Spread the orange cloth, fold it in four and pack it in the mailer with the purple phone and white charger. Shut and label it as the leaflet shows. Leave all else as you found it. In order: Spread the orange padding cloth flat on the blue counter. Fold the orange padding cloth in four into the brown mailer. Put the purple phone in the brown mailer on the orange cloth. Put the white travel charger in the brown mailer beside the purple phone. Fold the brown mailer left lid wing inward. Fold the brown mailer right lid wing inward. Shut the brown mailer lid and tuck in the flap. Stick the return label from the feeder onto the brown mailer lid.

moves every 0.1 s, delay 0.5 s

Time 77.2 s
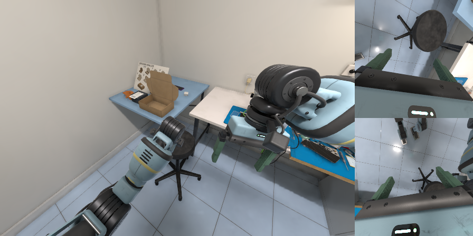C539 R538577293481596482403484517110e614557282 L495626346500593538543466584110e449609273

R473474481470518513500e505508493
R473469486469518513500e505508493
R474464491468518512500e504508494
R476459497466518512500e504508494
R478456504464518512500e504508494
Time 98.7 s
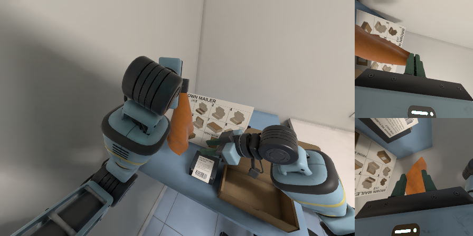C539 R525593321439564546440500420040e608604259 L499540344518534592507406534003e454590287

hold
hold
hold
hold
hold
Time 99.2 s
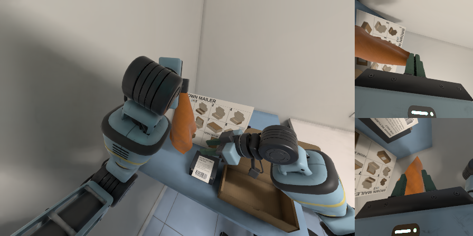C539 R525593321439564546440500420040e608604259 L499540344518534592507406534003e454590287

hold
hold
hold
hold
hold
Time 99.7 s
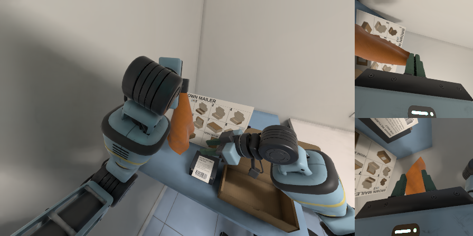C539 R525593321439564546440500420040e608604259 L499540344518534592507406534003e454590287

hold
hold
hold
hold
hold
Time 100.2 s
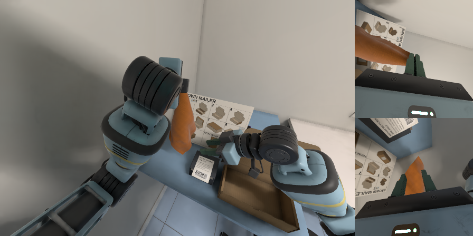C539 R525593321439564546440500420040e608604259 L499540344518534592507406534003e454590287

hold
hold
hold
hold
hold
